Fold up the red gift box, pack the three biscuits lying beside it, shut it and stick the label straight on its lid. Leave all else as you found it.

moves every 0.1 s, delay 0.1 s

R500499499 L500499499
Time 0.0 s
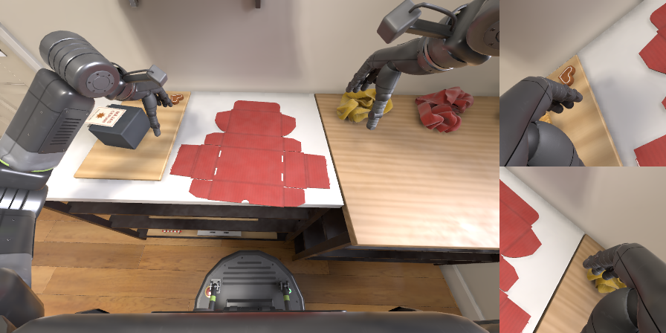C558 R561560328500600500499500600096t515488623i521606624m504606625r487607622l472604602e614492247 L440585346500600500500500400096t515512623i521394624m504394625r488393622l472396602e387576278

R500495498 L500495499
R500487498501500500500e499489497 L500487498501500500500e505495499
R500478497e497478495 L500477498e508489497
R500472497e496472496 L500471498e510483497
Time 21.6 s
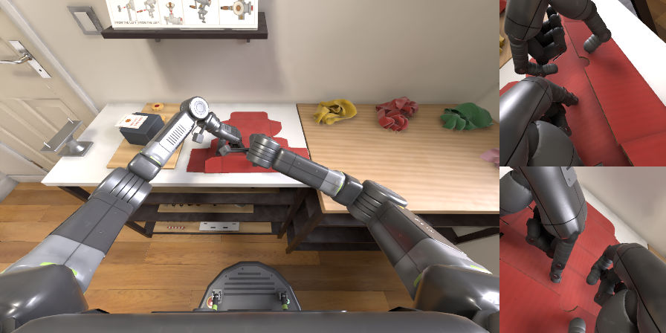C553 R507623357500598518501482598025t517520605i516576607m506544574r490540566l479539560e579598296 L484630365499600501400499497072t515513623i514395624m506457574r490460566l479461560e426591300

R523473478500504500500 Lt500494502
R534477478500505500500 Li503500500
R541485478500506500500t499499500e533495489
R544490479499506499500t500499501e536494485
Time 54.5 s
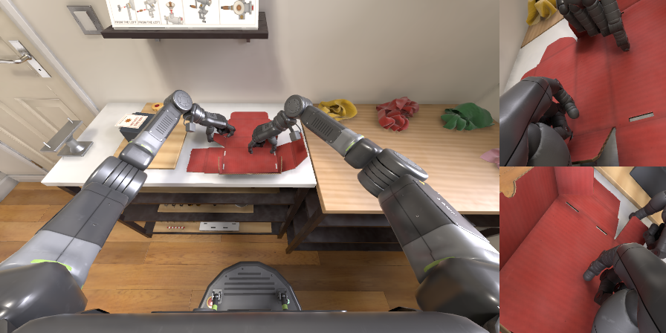C553 R514629366500600501400500502045t511507623i515589624m506544574r490540566l478539560e581581305 L475627383508600503406509468026t516482607i516425607m506457574r490460566l478461560e426584304

Rt500501501 L527492501
L528497502
L527504502
Rt500501501i501488501 L526511501t501499499
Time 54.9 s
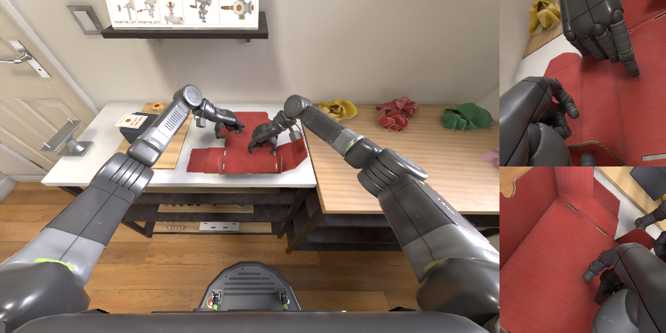C553 R514629366500600501400500502045t511506623i515588624m506544574r490540566l478539560e581581305 L485624383509600503405509469026t516482607i516425607m506457574r490460566l478461560e432583306

L522516501
L517518501
Ri501489501 L510515501
Rt501500500 L505509500
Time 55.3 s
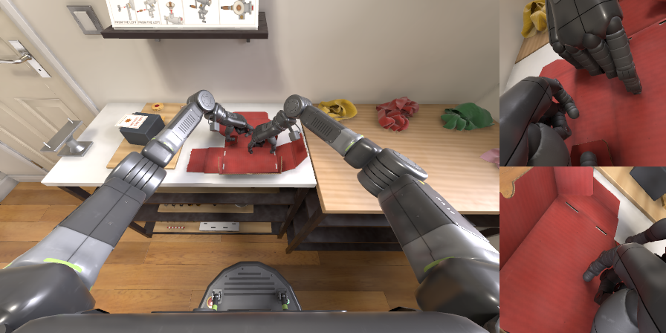C553 R514629366500600501400500502045t511506624i515588624m506544574r490540566l478539560e581581305 L492629383509600502406509469025t517481606i516425607m506457574r490460566l478461560e437584306

Rt500499500 L497493501t501501500
Ri501489500 L487471501e482491502
Ri501490500 L475458500t501501501e471487501
Rt500498500 L464459497t499500501
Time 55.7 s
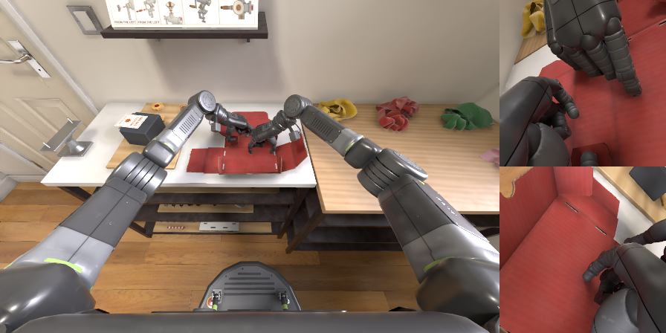C553 R514629366500600501400500502045t511506623i515588624m506544574r490540566l478539560e581581305 L491626383508600503405509469026t517481606i516425607m506457574r490460566l478461560e435584306

L456471493
L451483488t499500500
Rt500498500i501491500 L450497482
L451506479500501500500
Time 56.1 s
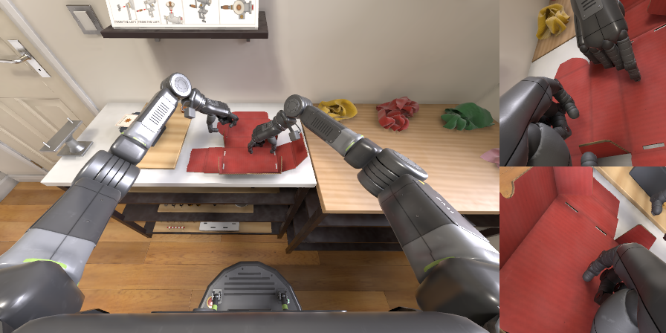C553 R514629366500600501400500502045t511506623i515588624m506544574r490540566l478539560e581581305 L474613380508600503406509468026t517482607i516425607m506457574r490460566l478461560e420581303

L456516475499504500500
Ri501492501 L462525472499507500500
Rt500498500 L468531470499508500500
L471534469500508500500
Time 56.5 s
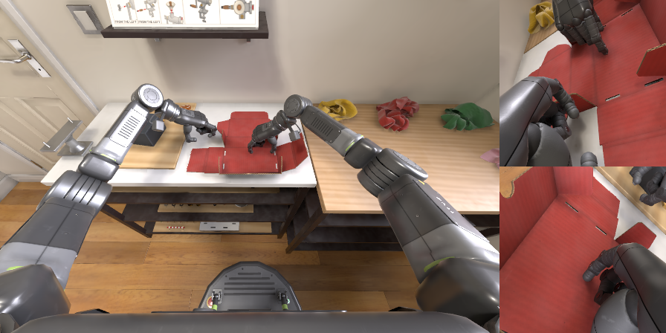C553 R514629366500600501400500502045t511506623i515588624m506544574r490540566l478539560e581581305 L454621368509600503404509475026t517482607i516425607m506457574r490460566l478461560e404589290

Rt500497501i501492501 L478527475500507500500
Ri501492501 L490514488
L499503498
Ri501493501 L502500502499500501500
